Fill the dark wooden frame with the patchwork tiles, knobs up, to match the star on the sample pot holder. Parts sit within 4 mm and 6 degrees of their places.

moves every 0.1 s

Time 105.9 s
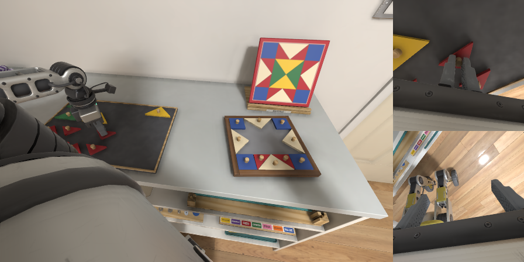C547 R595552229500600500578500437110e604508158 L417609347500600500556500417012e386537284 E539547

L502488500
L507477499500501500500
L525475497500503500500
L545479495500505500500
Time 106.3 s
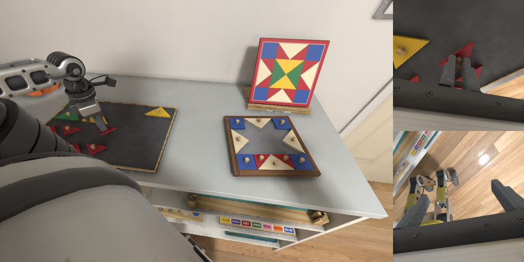C547 R595552229500600500578500437110e604508158 L422601346500600501554501416012e386536284 E539547

L556487494499507500500e507499526
L560494493499507500500e512499535
L561498494500507500500e517496541
L561499494500507499500e522496543
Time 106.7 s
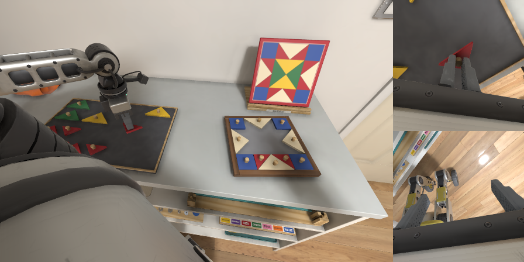C547 R595552229500600500578500437110e604508158 L444598344499600500546501411012e392534299 E539547

L561500493500507499500
L561500493500507499500
L562500493500507499500
L562500494500507499500
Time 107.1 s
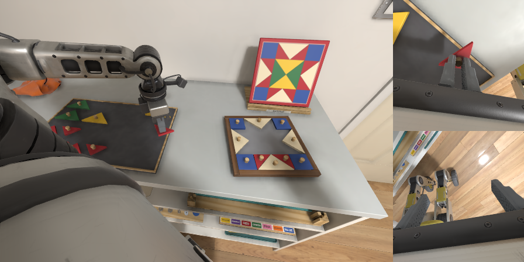C547 R595553229500600500578500437110e604508158 L475598341500600500535500406012e407531320 E539547

L561500493500507500500
L561500493500507500500
L561500493500507499500e559495528
L561500494500507499500e561495522
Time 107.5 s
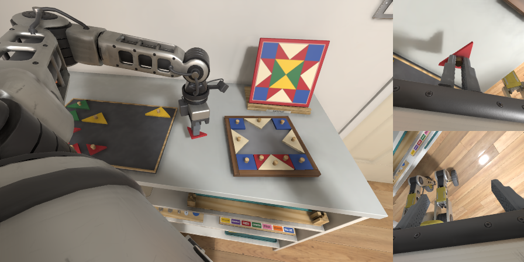C547 R595553229500600500578500437110e604508158 L502598337499600500524500403012e432529336 E539547

Re501503500 L561500494500507499500e561496516
L561500493500507499500
L561499494500507499500
L561499493500508499500
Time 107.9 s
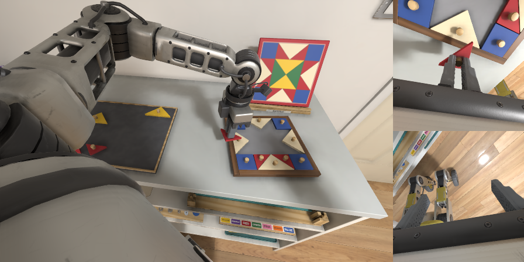C547 R595553229500600500578500437110e605508158 L530598335500600500514500401012e460528341 E539547

L561501493500508500500
L561500494501507500500
L561501494501507499500
L560502494500507499500
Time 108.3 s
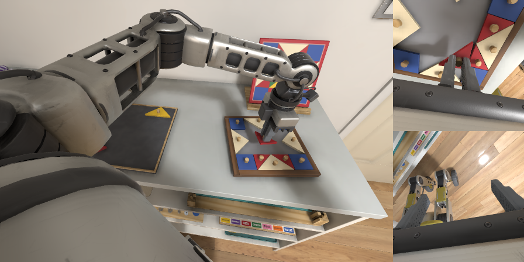C547 R595553229500600500578500437110e605508158 L557598332499600500502500400012e487531336 E539547

L552504495500506499500
L541506497501505499500
L527508499501504499500
L515509500
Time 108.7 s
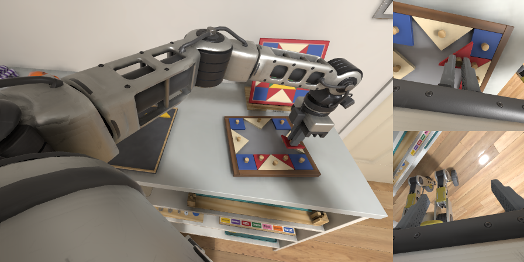C547 R595553229500600500578500437110e605508158 L576600329500600500495500400012e505534325 E539547

L506505501
hold
L500500501
hold
